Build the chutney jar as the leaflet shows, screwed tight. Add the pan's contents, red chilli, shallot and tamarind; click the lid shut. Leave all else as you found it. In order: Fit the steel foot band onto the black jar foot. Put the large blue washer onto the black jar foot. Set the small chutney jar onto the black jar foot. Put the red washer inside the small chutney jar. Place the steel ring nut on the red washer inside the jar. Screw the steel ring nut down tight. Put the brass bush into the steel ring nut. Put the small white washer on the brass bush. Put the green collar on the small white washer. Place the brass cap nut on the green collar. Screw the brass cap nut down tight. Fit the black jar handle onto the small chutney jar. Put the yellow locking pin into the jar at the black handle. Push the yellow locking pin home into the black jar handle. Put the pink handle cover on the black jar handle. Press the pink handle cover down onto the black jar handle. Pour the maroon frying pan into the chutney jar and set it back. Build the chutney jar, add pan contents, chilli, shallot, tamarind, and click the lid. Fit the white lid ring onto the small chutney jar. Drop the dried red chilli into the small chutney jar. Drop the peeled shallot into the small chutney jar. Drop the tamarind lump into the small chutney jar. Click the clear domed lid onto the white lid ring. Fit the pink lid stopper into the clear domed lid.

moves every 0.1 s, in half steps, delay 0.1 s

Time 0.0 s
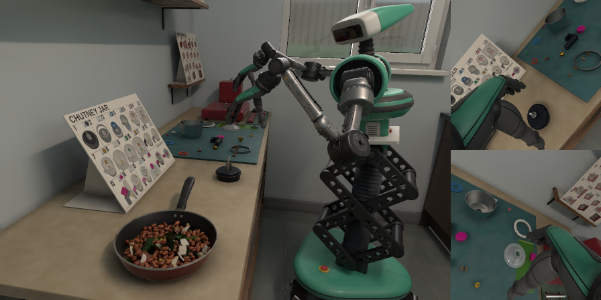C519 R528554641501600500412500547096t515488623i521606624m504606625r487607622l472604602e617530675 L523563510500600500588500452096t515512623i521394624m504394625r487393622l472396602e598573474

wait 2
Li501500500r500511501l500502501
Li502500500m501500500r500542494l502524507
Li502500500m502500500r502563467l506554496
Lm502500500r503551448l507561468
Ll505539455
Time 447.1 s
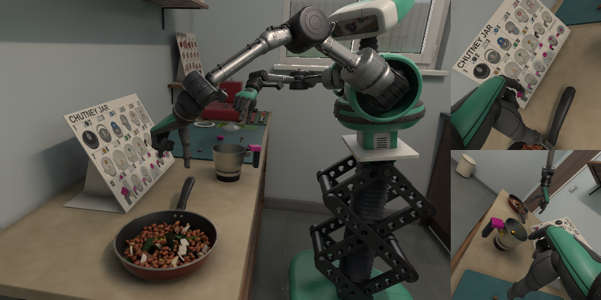C519 R521569544480594473465467412072t515488623i516606624m506543574r490540566l479539559e594539640 L470574443499600502578502437060t515504624i515402625m507457574r490460566l479460560e552490462

R491500511491510491500
R495498506496506494500
hold
hold
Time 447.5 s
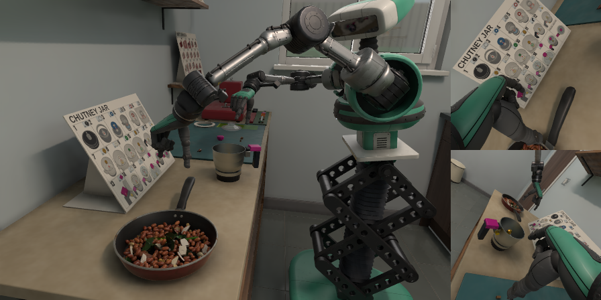C519 R520569546484594469458465416072t515488623i516606624m506543574r490540566l479539559e595540640 L470574442499600502578502437060t515504624i515402625m507457574r490460566l479460560e552490462

hold
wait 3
Le495506510
Le487518535
Le478534554
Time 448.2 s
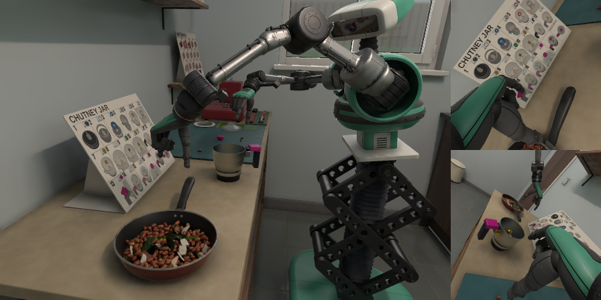C519 R520569546484594469458465416072t515488623i516606624m506543574r490540566l479539559e595540640 L470574442499600502578502438060t515504624i515402625m507457574r490460566l479460560e552491463

Le477544558
L500500504e478550554
L500500504e480556550
Re500498502 L500502502500500498500e481566542
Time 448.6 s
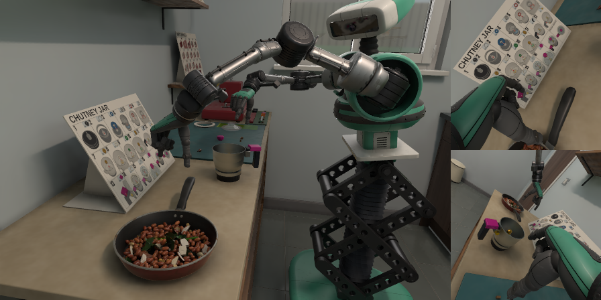C519 R520569546484594469458465416072t515488623i516606624m506543574r490540566l479539559e595540640 L470574442499600501578502438060t515504624i515402625m507457574r490460566l479460560e547499474

L500500502e485570537
L500504502e486572527
R500498500 L500500502502500500500e492570521
L502504502e493574513
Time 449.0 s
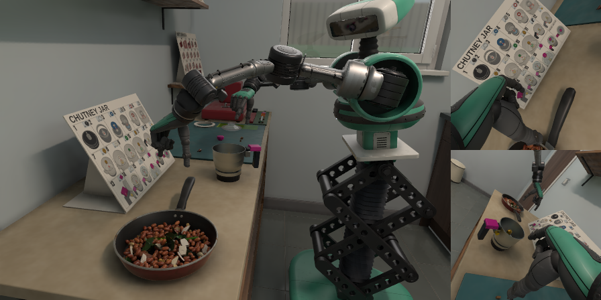C519 R520569546484594469458465416072t515488623i516606624m506543574r490540566l479539559e595539640 L469574442499600501578501438060t515504624i515402625m507457574r490460566l479460560e544513482

Le497576508
Le498576498
L502504500e501576492
Le505574484
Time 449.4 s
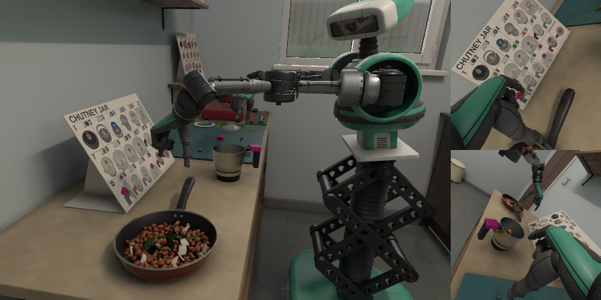C519 R520569546484594469458465416072t515488623i516606624m506543574r490540566l479539559e595539640 L469574442499600501578502437060t515504624i515402625m507457574r490460566l479460560e543529484

L502502498e506570477
Le508568469
L502504498e509566463
Le513560459
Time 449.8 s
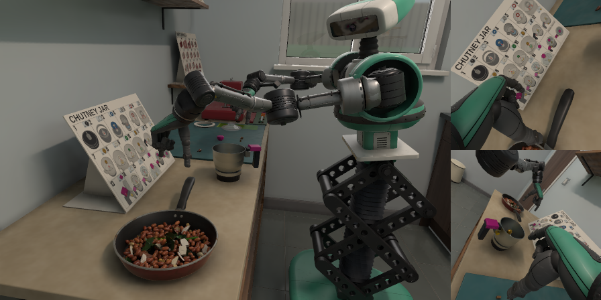C519 R520569546484594469458465416072t515488623i516606624m506543574r490540566l479539559e595539640 L470574443499600501578502437060t515504624i515402625m507457574r490460566l479460560e544544480

Le514554453
L502502496e511536463
Le505516482
hold
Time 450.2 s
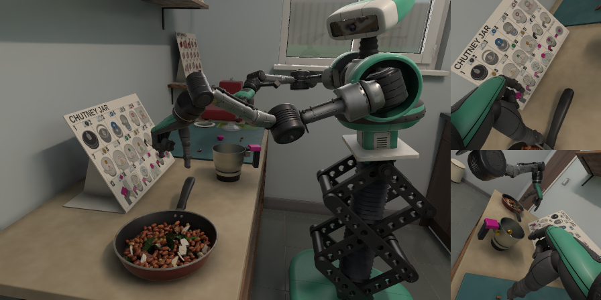C519 R520569545484594469458465416072t515488623i516606624m506543574r490540566l479539559e595539640 L470574442499600501578502437060t515504624i515402625m507457574r490460566l479460560e547554472

hold
L500498500
hold
L500498500500500498500
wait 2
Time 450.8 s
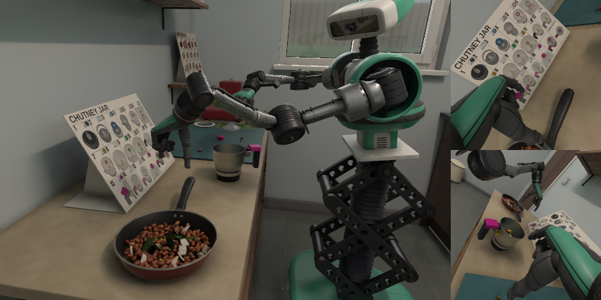C519 R520569546484594469458465416072t515488623i516606624m506543574r490540566l479539559e595539640 L470574442499600502578502438060t515504624i515402625m507457574r490460566l479460560e547555471

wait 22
B500501500
B500507500
B500515500
B501523500
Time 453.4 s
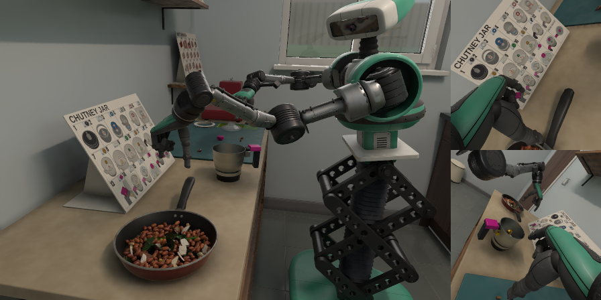C519 R520569545484594469458465416072t515488623i516606624m506543574r490540566l479539559e595539639 L469574442500600501578501438060t515504624i515402625m507457574r490460566l479460560e547555470

B501530500
B501538499
B501545499
B501550500
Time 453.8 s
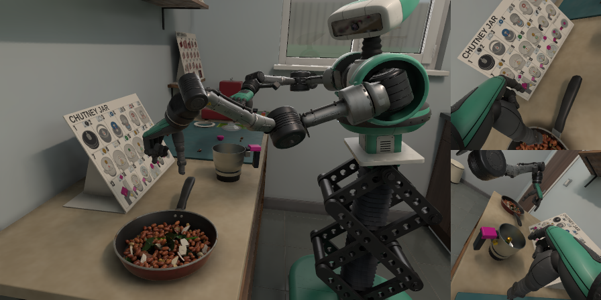C519 R517569533484594469458465416072t515488623i516606624m506543574r490540566l479539559e592539627 L467574430500600501578501438060t515504624i515402625m507457574r490460566l479460560e544555458

B501555500
B502560499
B502563499
L500502498 B501565500
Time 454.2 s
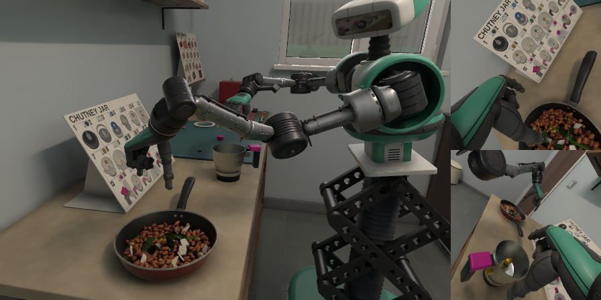C519 R513569510484594469458465416072t515488623i516606624m506543574r490540566l479539559e588539605 L462574407499600501578501437060t515504624i515402625m507457574r490460566l479460560e540555436

B501566500
B502567499
B502566499
B501563500
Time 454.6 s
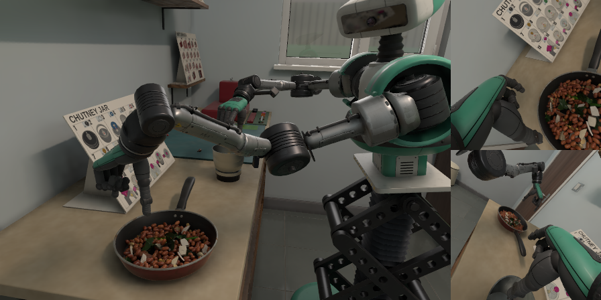C519 R507569483484594469458465416072t515488623i516606624m506543574r490540566l479539559e583539577 L457574380499600501578501437060t515504624i515402625m507457574r490460566l479460560e534555408

B501559500
B502556500
B502551500
B501545500
